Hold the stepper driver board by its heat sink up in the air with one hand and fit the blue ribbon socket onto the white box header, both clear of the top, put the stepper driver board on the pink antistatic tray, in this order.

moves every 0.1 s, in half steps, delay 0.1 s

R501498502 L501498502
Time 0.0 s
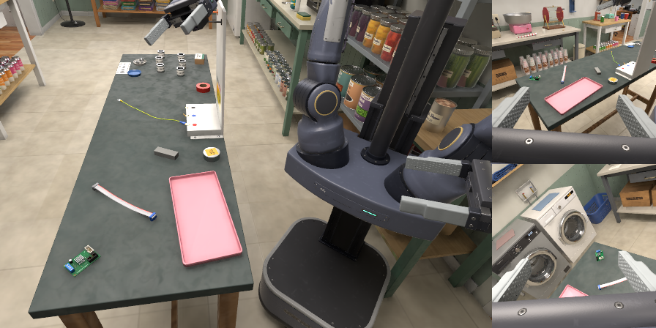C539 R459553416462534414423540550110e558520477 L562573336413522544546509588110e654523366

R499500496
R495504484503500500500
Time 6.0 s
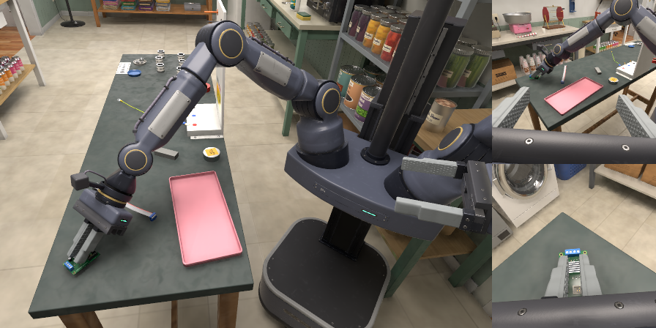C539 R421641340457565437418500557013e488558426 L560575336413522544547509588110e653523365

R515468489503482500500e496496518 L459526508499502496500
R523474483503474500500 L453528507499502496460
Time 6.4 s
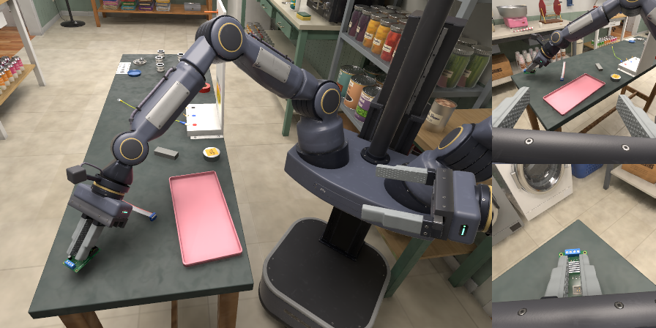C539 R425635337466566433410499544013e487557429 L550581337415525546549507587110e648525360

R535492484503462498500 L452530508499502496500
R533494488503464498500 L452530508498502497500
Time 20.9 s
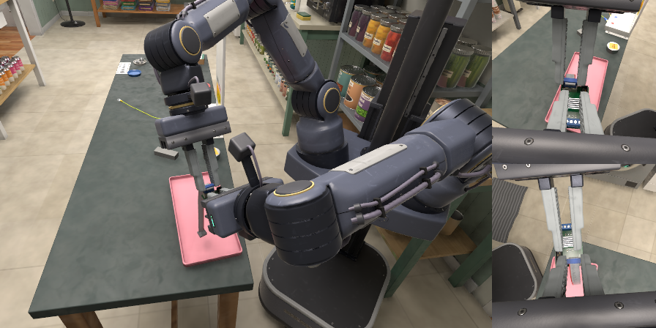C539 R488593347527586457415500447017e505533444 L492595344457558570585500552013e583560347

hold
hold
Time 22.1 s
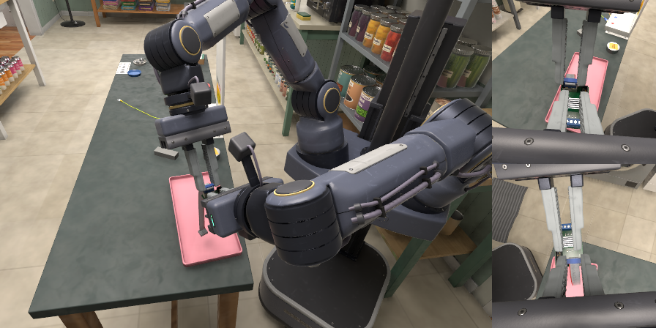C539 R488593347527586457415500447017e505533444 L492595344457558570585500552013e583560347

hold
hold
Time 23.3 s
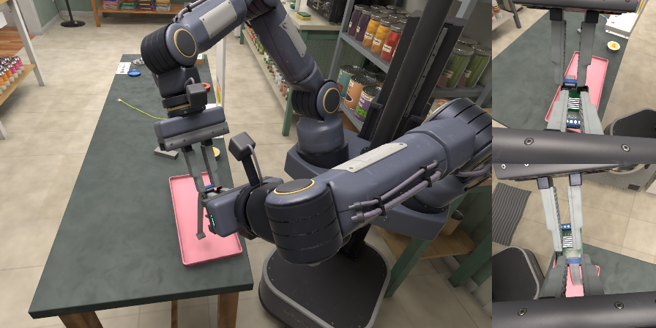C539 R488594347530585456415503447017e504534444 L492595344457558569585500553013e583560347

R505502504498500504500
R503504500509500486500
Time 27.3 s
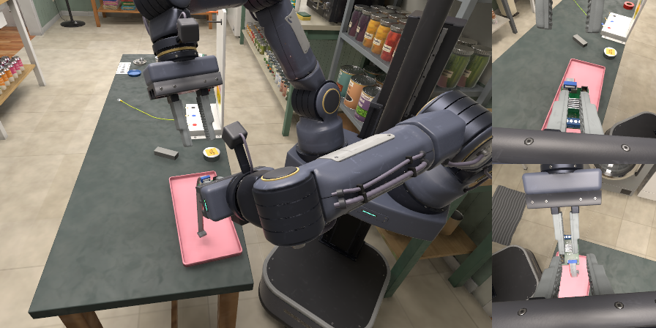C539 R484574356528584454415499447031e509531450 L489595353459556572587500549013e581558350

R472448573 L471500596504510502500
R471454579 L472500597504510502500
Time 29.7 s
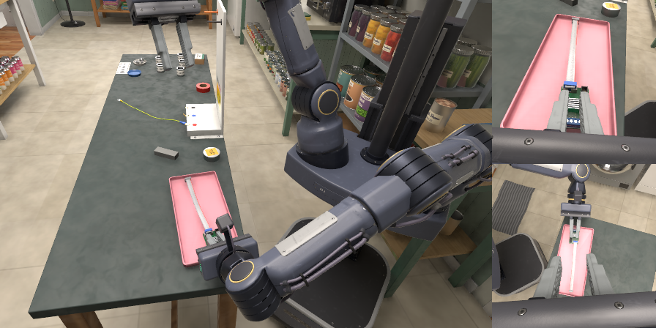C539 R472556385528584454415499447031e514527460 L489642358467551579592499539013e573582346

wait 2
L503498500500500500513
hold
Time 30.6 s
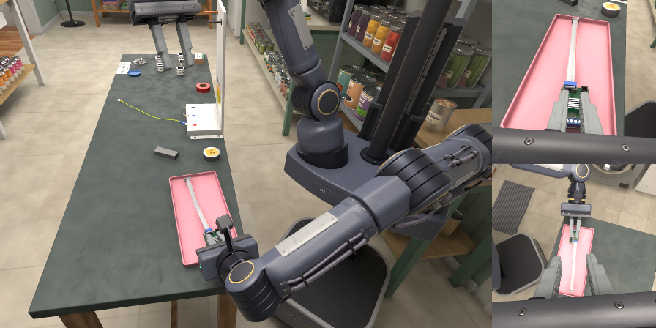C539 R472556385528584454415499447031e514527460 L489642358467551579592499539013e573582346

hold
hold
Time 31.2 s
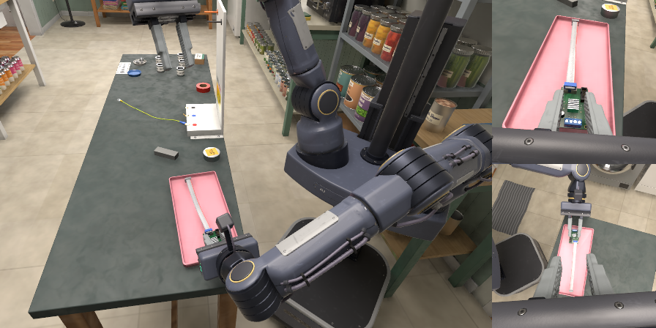C539 R472556385528584454415499447031e514527460 L490640358468551579592499539026e573581346

L512434476
L516422471
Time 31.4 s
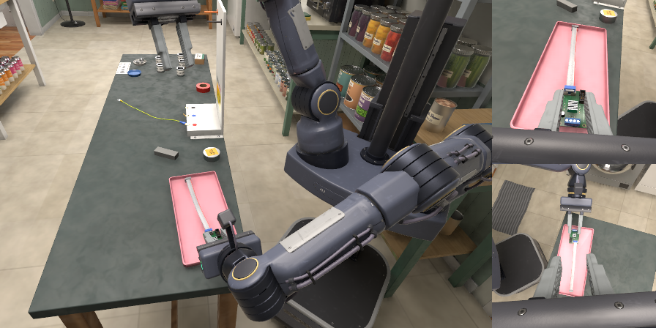C539 R472556385528584454415499447031e514527460 L491635355467551579592499539026e574579345

L516418468
L516426471
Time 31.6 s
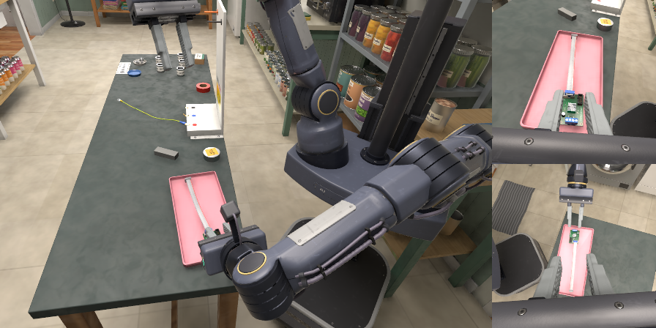C539 R472556385528584454415499447031e514527460 L492626352467551579592499539026e576576344

L513446478
L509464486
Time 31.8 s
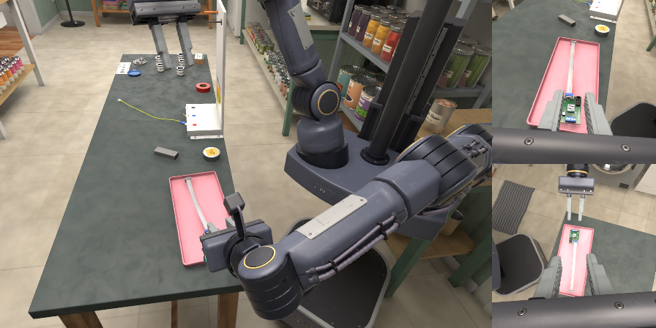C539 R472556385528584454415499447031e514527460 L493618349467551579592499539026e577574344

L506484495
L504494499
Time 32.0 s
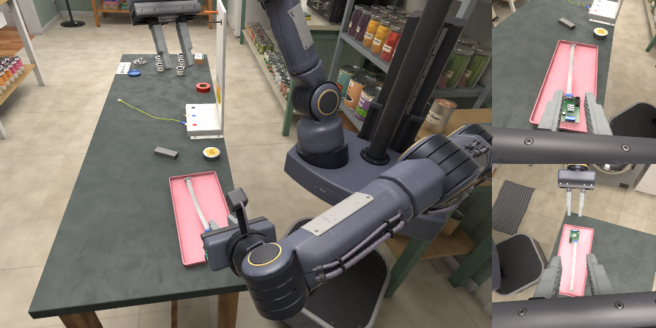C539 R472556385528584454415499447031e514527460 L494616347467551579592499539026e578573343

hold
hold
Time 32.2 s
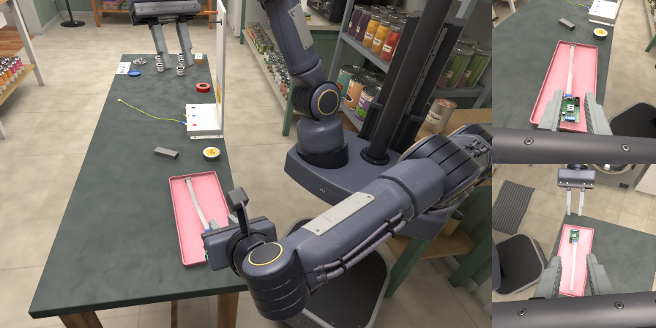C539 R472556385528584454415499447031e514527460 L494615347467551579592499539026e578573343

hold
hold
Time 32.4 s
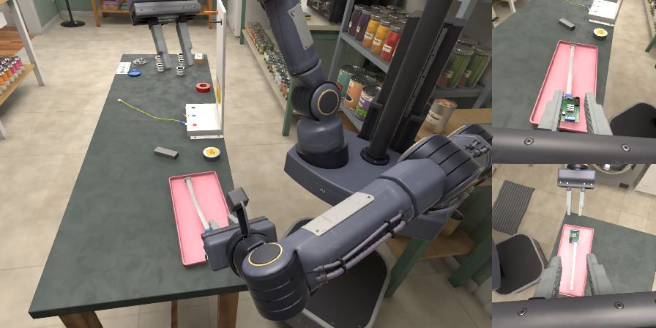C539 R472556385528584454415499447031e514527460 L494615347467551579592499539026e578573343

hold
hold
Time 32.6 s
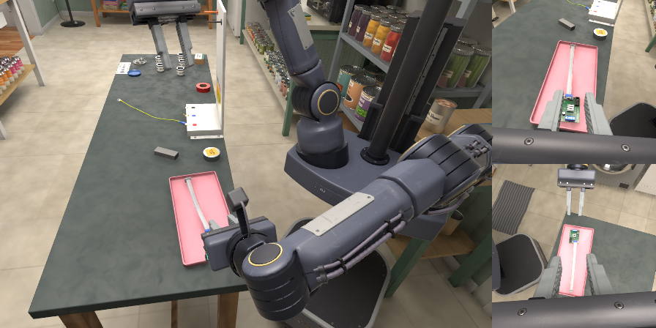C539 R472556385528584454415499447031e514527460 L494615347467551579592499539026e578573343

hold
hold
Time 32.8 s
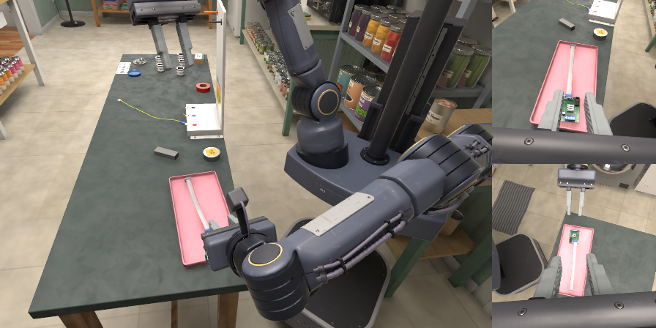C539 R472556385528584454415499447031e514527460 L494615347467551579592499539026e578573343

done
